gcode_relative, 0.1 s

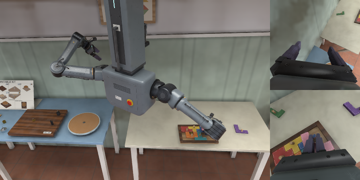R 440 -419 87, 70 10 -71, 15 -99 0, 13. L 241 522 600, 61 -19 -77, -60 -75 -29, 94. Base. Camera -918 -750 1333, 66 51 -55, 58 -81 -6

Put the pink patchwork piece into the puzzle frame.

T1 G91 G1 X-7.0 Y-4.3 Z-1.7 A0.0 B0.0 C2.4 S0.0
